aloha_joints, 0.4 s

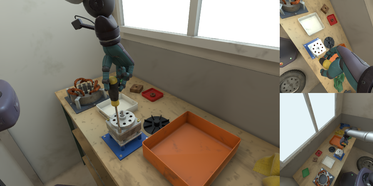R joints 35 22 0 98 7 52 -63, 420 -247 1123, -41 -24 -88, 82 33 -48, 44, tips 15 17 124, 23 76 125, 7 76 125, -10 40 66, -21 39 59. Torso joints 800. Base. Camera 221 -652 1360, 51 69 -51, 78 -62 -5
[0.606, 0.391, -0.001, 1.714, 0.120, 0.908, -1.092, 0.46, 0.015, 0.017, 0.124, 0.023, 0.076, 0.125, 0.007, 0.076, 0.125, -0.010, 0.040, 0.066, -0.021, 0.039, 0.059, 0.800, 0.000, 0.000, 0.000]

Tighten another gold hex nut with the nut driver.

[0.801, 0.403, 0.241, 1.709, 0.077, 1.074, -2.174, 0.46, 0.015, 0.017, 0.124, 0.023, 0.076, 0.125, 0.007, 0.077, 0.125, -0.010, 0.040, 0.066, -0.021, 0.039, 0.059, 0.800, 0.000, 0.000, 0.000]
